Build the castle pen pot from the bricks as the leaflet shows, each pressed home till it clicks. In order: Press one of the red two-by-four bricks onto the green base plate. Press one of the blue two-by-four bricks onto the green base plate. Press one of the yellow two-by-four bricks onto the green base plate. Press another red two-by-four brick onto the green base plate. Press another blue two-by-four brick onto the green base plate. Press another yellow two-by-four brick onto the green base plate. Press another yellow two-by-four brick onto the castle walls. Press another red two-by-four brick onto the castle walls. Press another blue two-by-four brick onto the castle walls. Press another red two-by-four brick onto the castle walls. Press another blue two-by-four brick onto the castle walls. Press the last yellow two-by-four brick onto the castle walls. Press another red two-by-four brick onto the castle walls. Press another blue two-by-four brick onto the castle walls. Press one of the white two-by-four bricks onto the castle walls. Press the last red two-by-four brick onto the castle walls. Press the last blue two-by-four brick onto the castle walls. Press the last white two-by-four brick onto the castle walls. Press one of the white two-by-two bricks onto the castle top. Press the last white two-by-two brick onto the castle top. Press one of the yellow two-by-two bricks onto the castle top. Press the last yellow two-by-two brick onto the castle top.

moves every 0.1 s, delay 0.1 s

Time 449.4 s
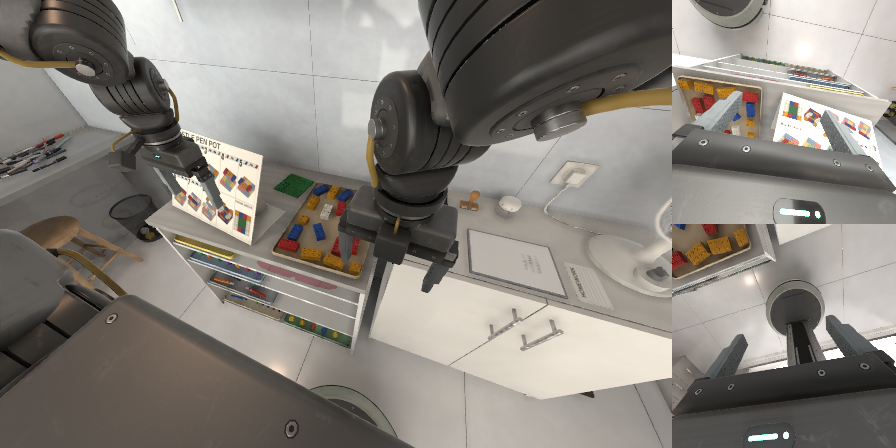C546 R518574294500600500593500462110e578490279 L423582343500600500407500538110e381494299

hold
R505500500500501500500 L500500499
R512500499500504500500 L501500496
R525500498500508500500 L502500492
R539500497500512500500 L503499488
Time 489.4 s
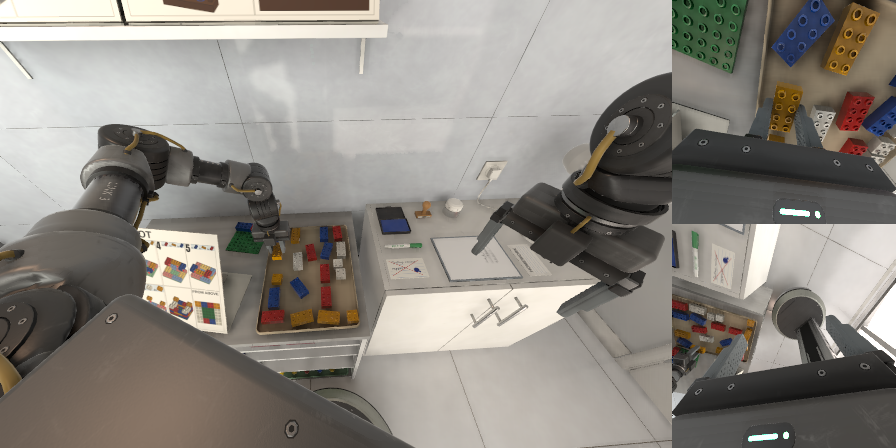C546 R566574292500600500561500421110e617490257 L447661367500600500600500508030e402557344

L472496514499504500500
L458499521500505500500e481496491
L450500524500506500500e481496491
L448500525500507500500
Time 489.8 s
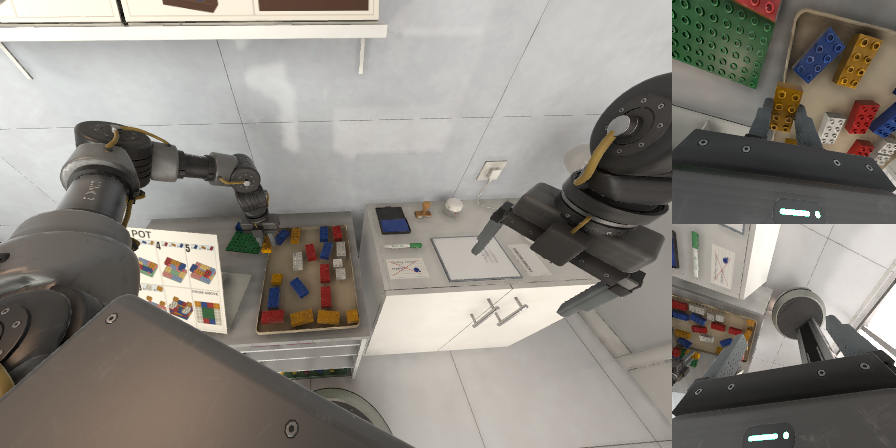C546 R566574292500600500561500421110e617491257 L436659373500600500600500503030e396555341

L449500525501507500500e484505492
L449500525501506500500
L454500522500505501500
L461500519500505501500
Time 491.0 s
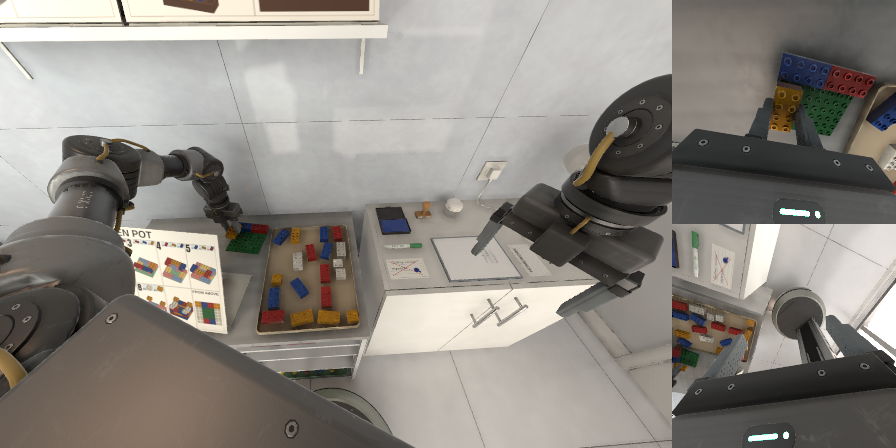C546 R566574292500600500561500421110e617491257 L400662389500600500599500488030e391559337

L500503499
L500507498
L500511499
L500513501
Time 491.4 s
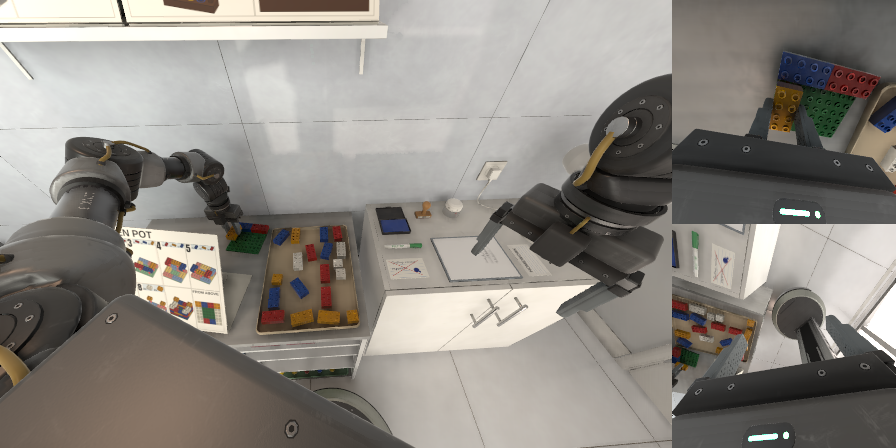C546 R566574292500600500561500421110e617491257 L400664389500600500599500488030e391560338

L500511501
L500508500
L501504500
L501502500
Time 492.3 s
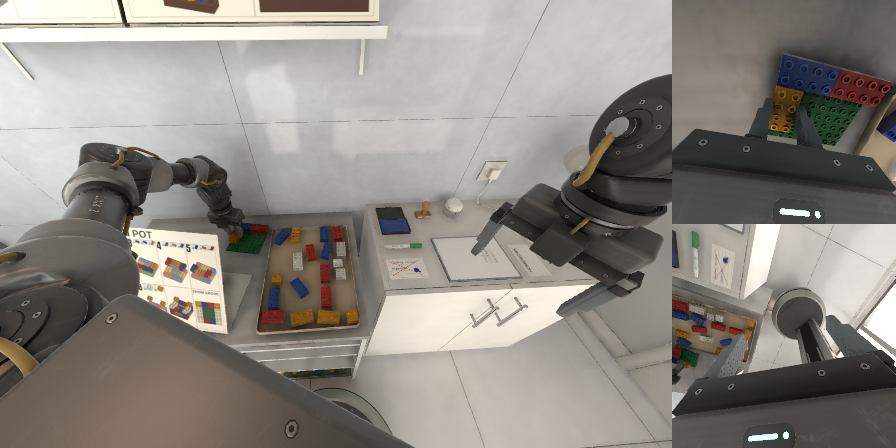C546 R566574292500600500561500421110e617491257 L400668390500600500599500488030e393564339

hold
L500507500
L500502500
L500501500
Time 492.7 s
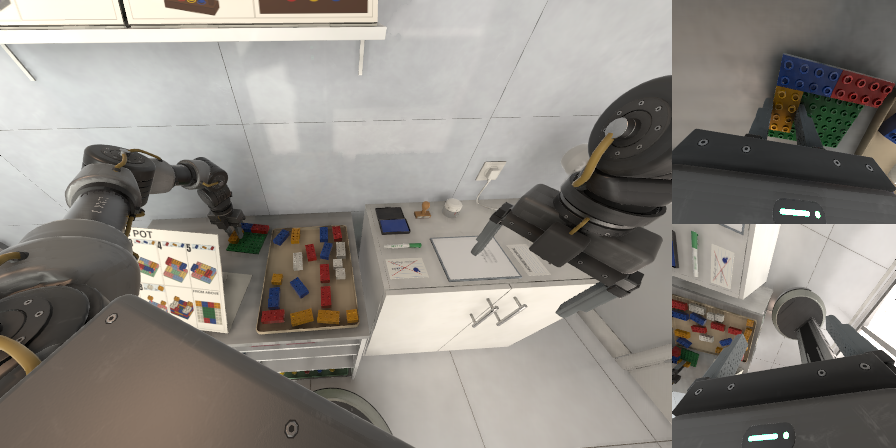C546 R566574292500600500561500421110e616491258 L400669390500600501599501488030e393564339

hold
hold
L501501499499500500512
hold
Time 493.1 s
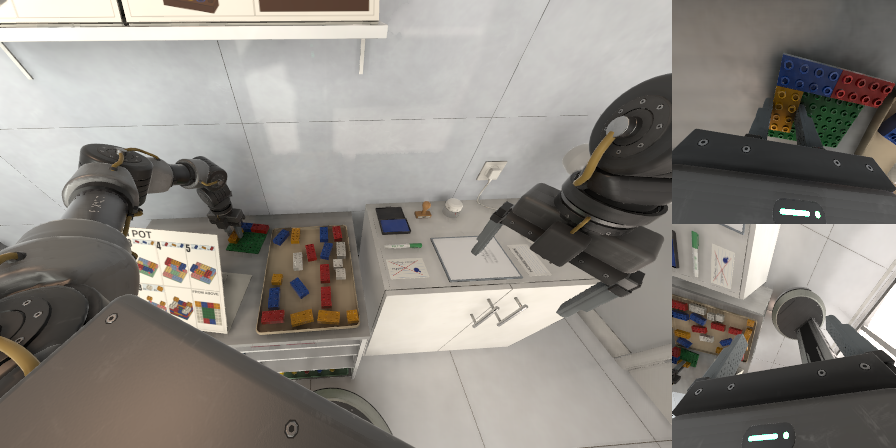C546 R566574292500600500561500421110e617491257 L400669390500600501599500488030e393564338

L500501499
hold
L500498500
L500492500
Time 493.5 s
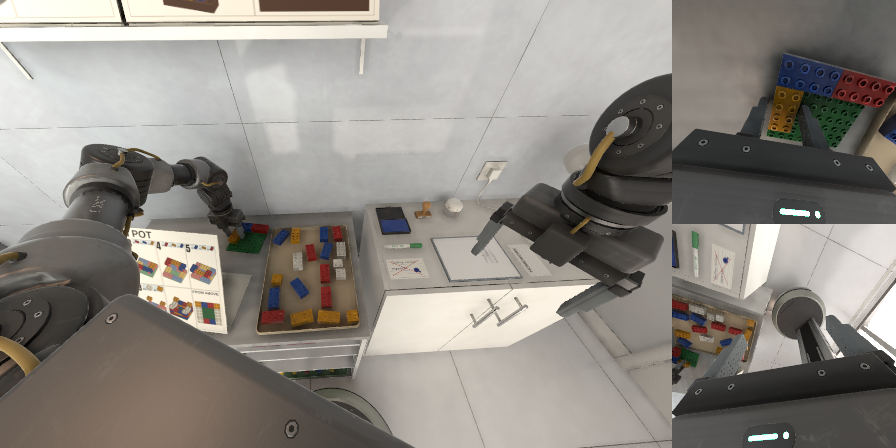C546 R566574292500600500561500421110e617491257 L401669389500600500599500488042e393564338

L500487500
L500483499
L501481499
L506484497500503500500
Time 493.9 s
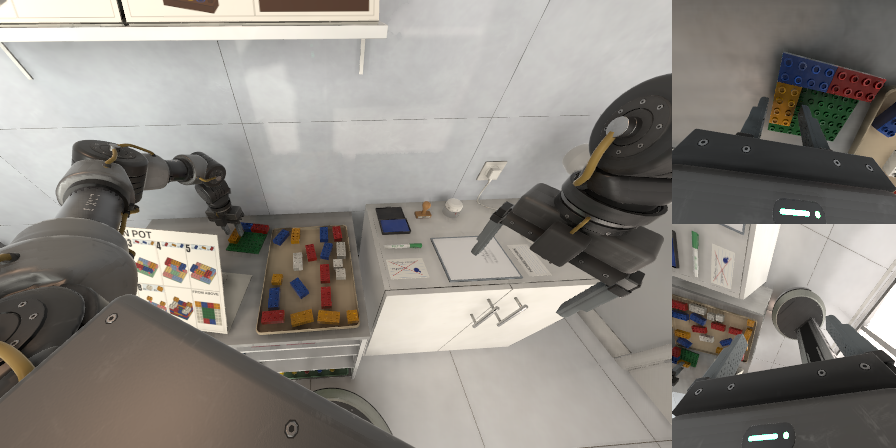C546 R566574292500600500561500421110e617491257 L401664389500600500599500488042e392561338

L515490493500507500532
L532496485500514500500
L546499478500520500500
L554500474500524500500
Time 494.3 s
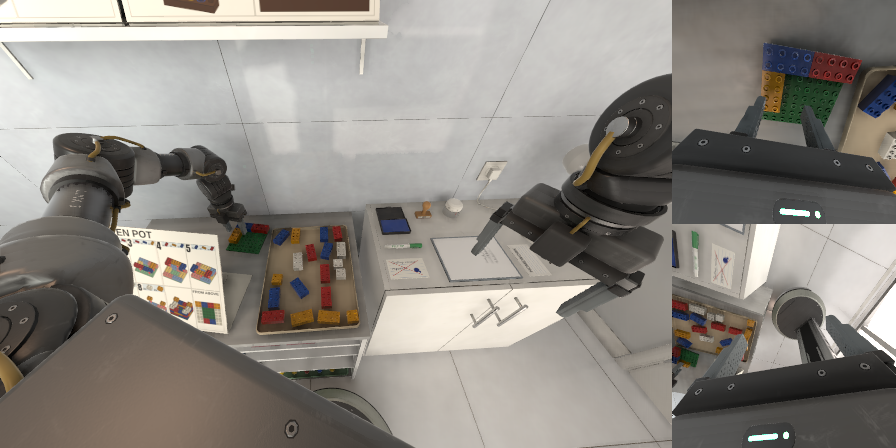C546 R566574292500600500561500421110e617491257 L408660386500600500597500477058e390558337

L557500473500525500500e515494510
L558500473499525500500
L558500473499525500500
L557500473500525499500
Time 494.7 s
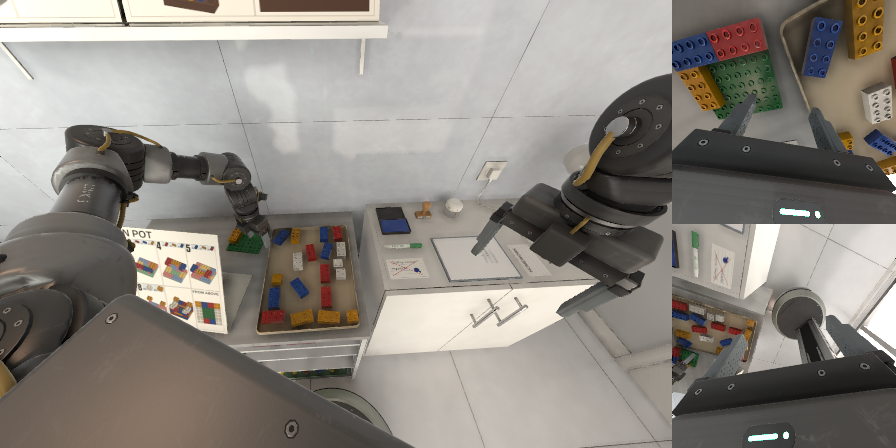C546 R566574292500600500561500421110e617491257 L432660375499600500582501443074e396556341

L557500472500525499500
L557500472499525500500
L557500473499525500500e546500516
L558500473500525500500e550498514
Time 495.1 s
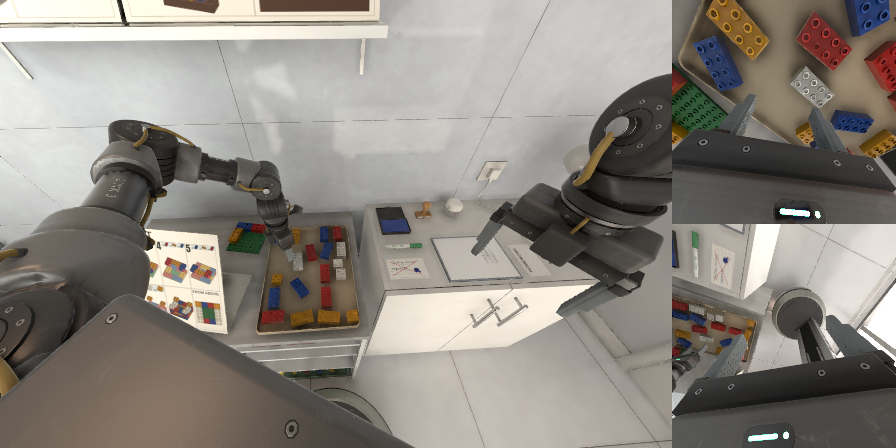C546 R566574292500600500561500421110e617491257 L457660363500600500555500417074e410556347

L557500473500524500500
L551501475500522500500
L543503479499519500500
L529505486499513499500
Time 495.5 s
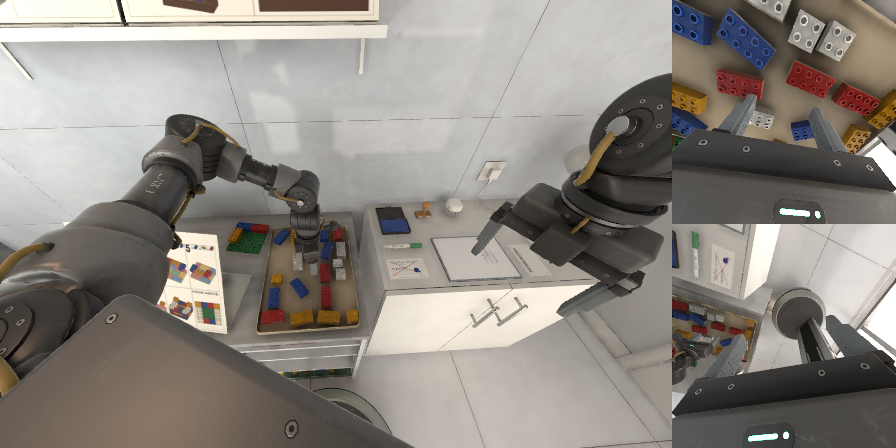C546 R566574292500600500561500421110e617490257 L481660353499600500522501403074e431556352

L515507493500507499500
L505506498
hold
L500501500
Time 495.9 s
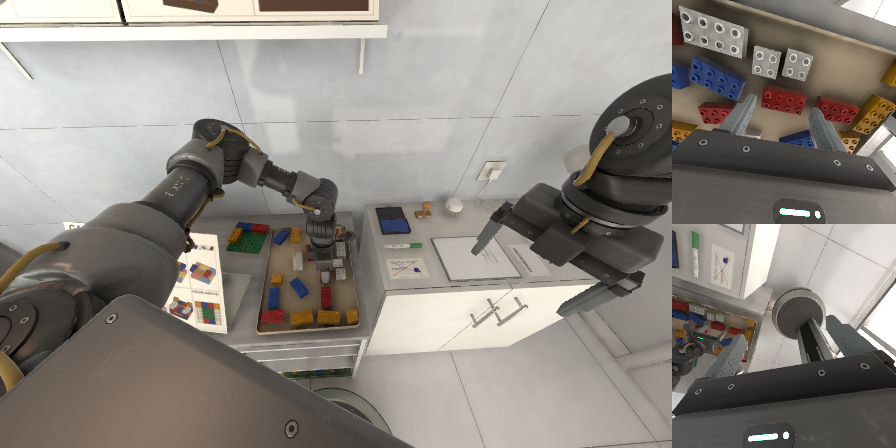C546 R566574292500600500561500421110e617491257 L490662349500600500509500400074e439559353

hold
L500500500
hold
hold
L499503500
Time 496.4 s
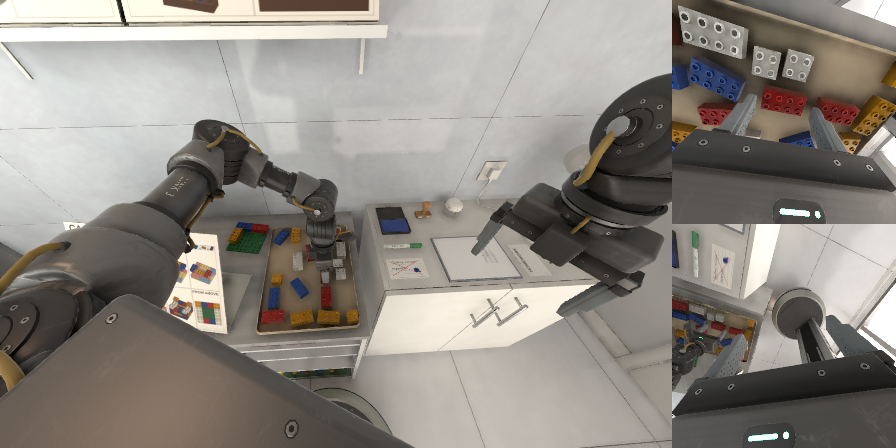C546 R566574292500600500561500421110e617491257 L490663349500600500509500400074e439559353

L499507500
L499511500
L500513500
L500511500
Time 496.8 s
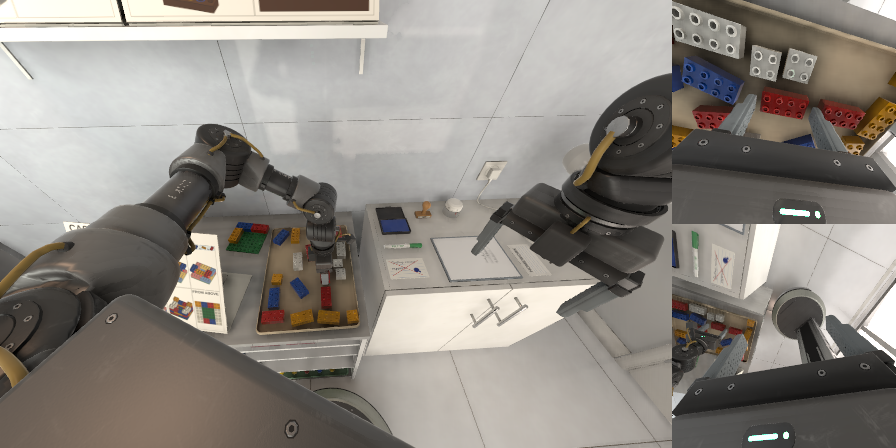C546 R566574292500600500561500421110e617491257 L490666349500600500509500400074e440561353

L500508500
hold
hold
L500500500500500500477
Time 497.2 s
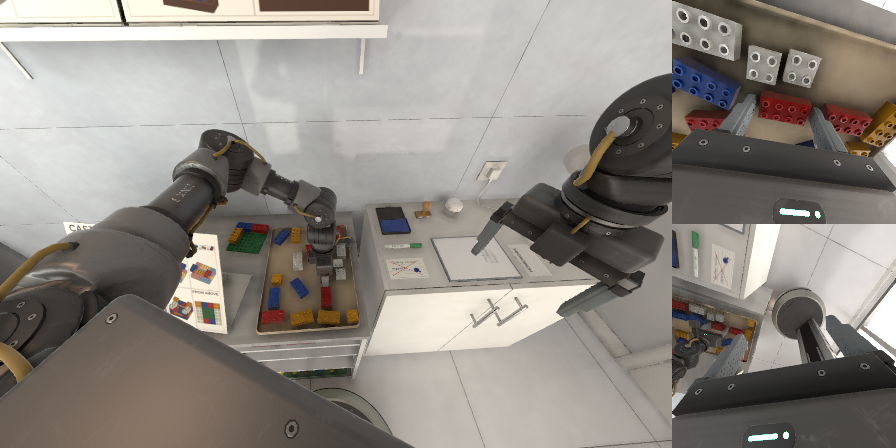C546 R566574292500600500561500421110e617491257 L490669349500600500509500400074e440564353

hold
hold
hold
hold
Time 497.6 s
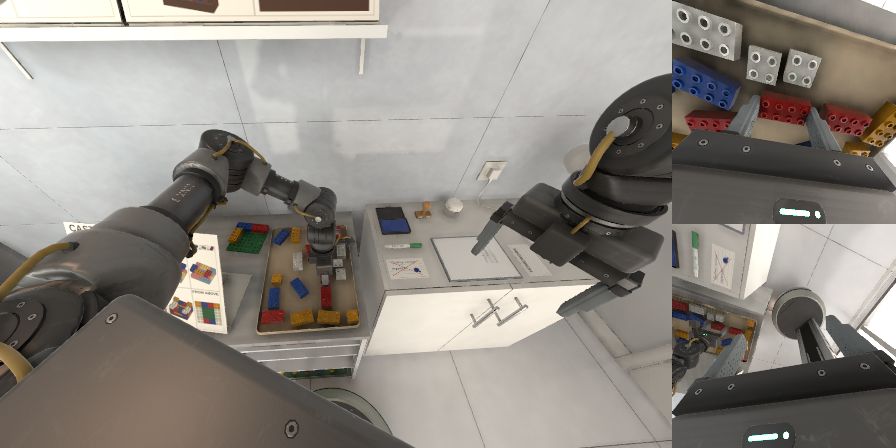C546 R566574292500600500561500421110e617491257 L490669349500600500509500400062e440564353

hold
L500493499500500500490
L500485499
L500480500
L499479501500499500500
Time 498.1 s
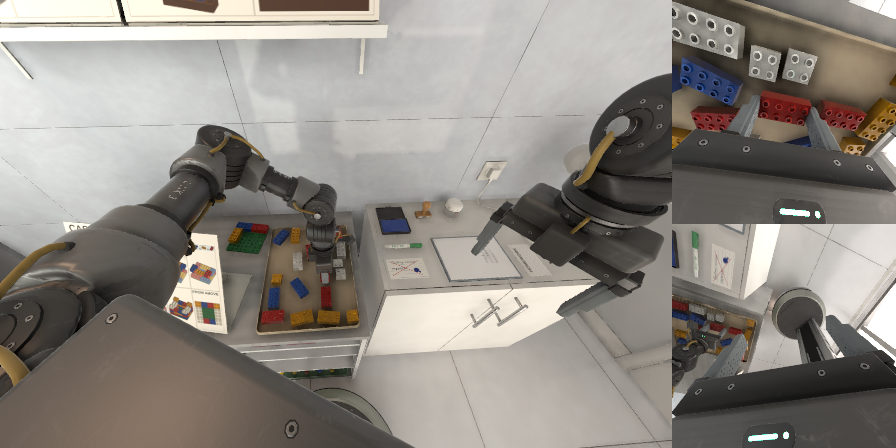C546 R566574292500600500561500421110e617491257 L490665349500600500509500400062e440562353

L493483502500496500500
L483489506500492500500
L464495512500485500500e465494497
L447499518500477500500e449496493
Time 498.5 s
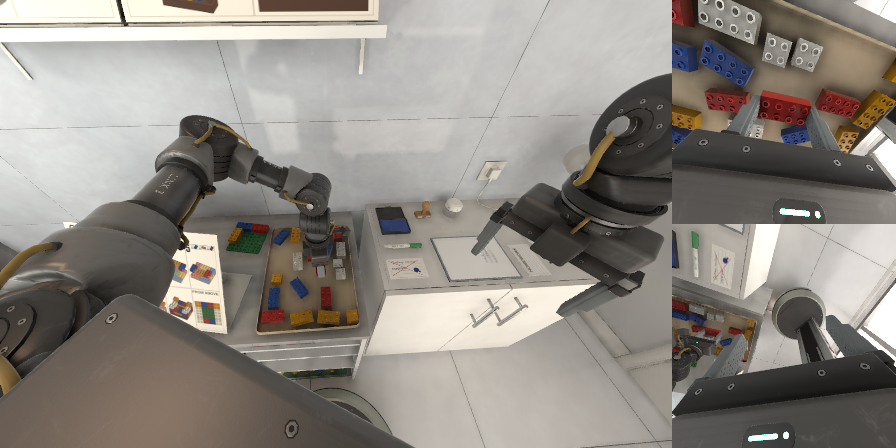C546 R566574292500600500561500421110e616491257 L484659351500600500518500402062e434557353

L438501521500472500500e443497489
L434501522500471500500
L435499522500471500500
L435499522500470500500
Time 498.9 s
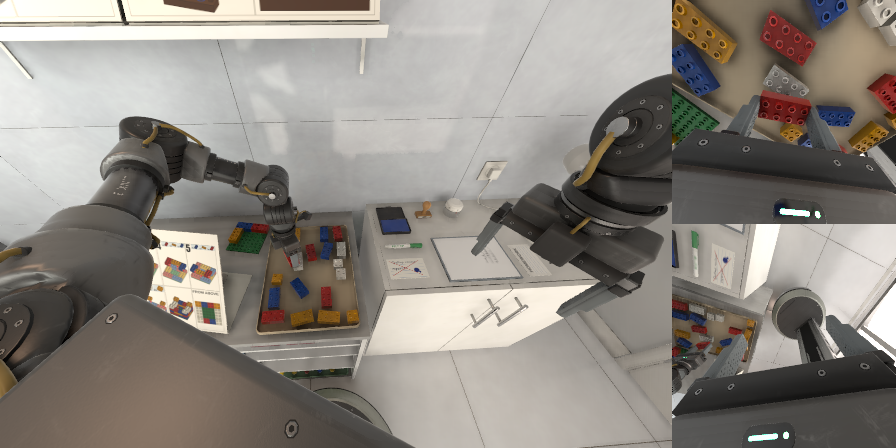C546 R566574292500600500561500421110e617491257 L457659359500600500556500417062e411556348

L436500522500471501500
L434500523500471501500e462499479
L435500522500471500500e467499480
L437500522500471500500e473499481
